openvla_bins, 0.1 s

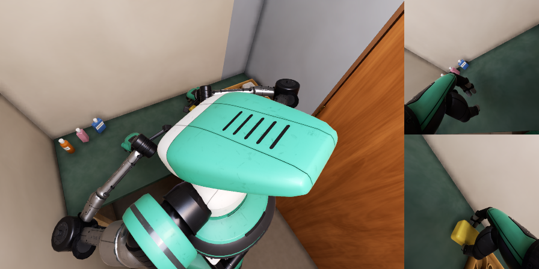R -35 -155 1085, 14 38 91, -64 -67 38, 47, tips 15 16 124, 23 78 125, 6 78 125, -10 43 56, -22 42 51. L -247 64 844, -4 53 85, 70 62 -35, 27, tips 15 -26 124, 24 -68 125, 6 -67 125, -10 -41 66, -21 -40 60. Base. Camera 940, 4 -53 -85

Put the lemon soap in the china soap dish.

147 121 131 127 140 148 86 128 128 128 128 128 128 128 128 128 128 128 128 128 128 128 128 128 128 128 128 128 71 128 128 128 128 128 128 128 128 128 128 128 128 128 128 128 128 128 128
